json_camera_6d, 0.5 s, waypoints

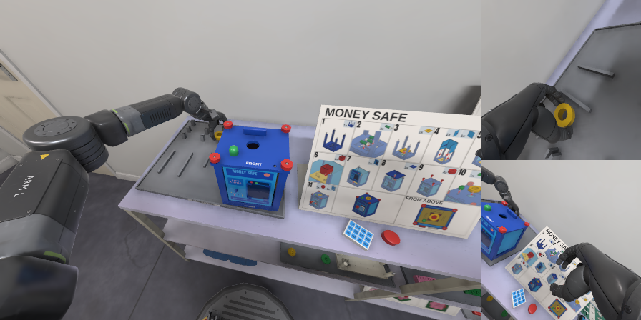R 306 12 174, 1 47 88, -6 -88 47, 40, tips 15 19 124, 24 74 126, 6 74 125, -10 40 66, -21 39 59. L -92 -115 712, 3 68 73, -60 60 -53, 52, tips 15 -13 124, 24 -80 125, 6 -80 125, -10 -40 66, -21 -39 59. Base. Head 12 38. Camera 469, -3 -68 -73
{"right": {"position": [0.306, 0.012, 0.174], "rotation": [-0.998, 0.062, -0.020, -0.064, -0.880, 0.470], "gripper": 0.040, "thumb": [0.015, 0.019, 0.124], "index": [0.024, 0.074, 0.126], "middle": [0.006, 0.074, 0.125], "ring": [-0.010, 0.040, 0.066], "little": [-0.021, 0.039, 0.059]}, "left": {"position": [-0.092, -0.115, 0.712], "rotation": [0.796, 0.426, -0.431, -0.605, 0.596, -0.528], "gripper": 0.052, "thumb": [0.015, -0.013, 0.124], "index": [0.024, -0.080, 0.125], "middle": [0.006, -0.080, 0.125], "ring": [-0.010, -0.040, 0.066], "little": [-0.021, -0.039, 0.059]}, "base": [0.000, 0.000, 0.000], "head": [0.202, 0.663]}

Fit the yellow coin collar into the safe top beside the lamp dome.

{"right": {"position": [0.306, 0.013, 0.174], "rotation": [-0.998, 0.061, -0.018, -0.062, -0.880, 0.470], "gripper": 0.041, "thumb": [0.015, 0.019, 0.124], "index": [0.024, 0.074, 0.126], "middle": [0.006, 0.075, 0.125], "ring": [-0.010, 0.040, 0.066], "little": [-0.021, 0.039, 0.059]}, "left": {"position": [-0.093, -0.115, 0.712], "rotation": [0.795, 0.422, -0.435, -0.605, 0.592, -0.532], "gripper": 0.029, "thumb": [0.015, -0.015, 0.124], "index": [0.024, -0.070, 0.125], "middle": [0.006, -0.078, 0.125], "ring": [-0.010, -0.041, 0.064], "little": [-0.022, -0.040, 0.058]}, "base": [0.000, 0.000, 0.000], "head": [0.195, 0.663]}
